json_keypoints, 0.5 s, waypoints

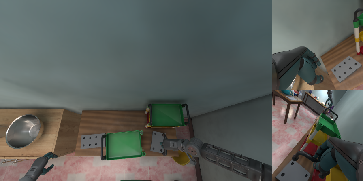R 144 -206 287, 1 1 -100, 7 100 1, 9, tips 15 35 124, 23 59 125, 6 59 125, -10 42 56. L 59 498 367, 0 -1 -100, -100 0 0, 30, tips 15 -24 124, 24 -70 125, 6 -69 125, -10 -41 66. Base. Head 0 69. Camera 216 0 1144, 36 0 -93, 0 -100 0
{"right": {"points": [143.0, -207.3, 407.1, 143.2, -220.4, 286.9, 145.1, -191.7, 287.2], "thumb": [15.2, 34.9, 123.5], "index": [23.3, 58.7, 125.2], "middle": [6.3, 58.7, 125.0], "ring": [-10.3, 42.4, 56.0]}, "left": {"points": [59.1, 498.9, 487.4, 33.5, 498.4, 367.5, 83.7, 498.1, 367.3], "thumb": [14.7, -24.3, 124.2], "index": [23.6, -69.7, 125.4], "middle": [6.2, -69.2, 125.4], "ring": [-10.0, -40.6, 66.1]}, "base": [0.0, 0.0, 0.000], "head": [0.001, 1.200]}

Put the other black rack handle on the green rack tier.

{"right": {"points": [155.1, -106.0, 538.5, 156.8, -113.2, 418.3, 155.7, -93.2, 418.8], "thumb": [16.3, 48.6, 118.5], "index": [22.7, 51.7, 122.6], "middle": [5.5, 51.3, 121.8], "ring": [-10.3, 42.4, 55.9]}, "left": {"points": [58.9, 498.8, 487.4, 33.2, 498.4, 367.5, 83.6, 498.2, 367.3], "thumb": [14.5, -24.5, 124.3], "index": [23.6, -69.6, 125.4], "middle": [6.2, -69.2, 125.5], "ring": [-9.9, -40.6, 65.7]}, "base": [0.0, 0.2, 0.000], "head": [-0.002, 1.200]}
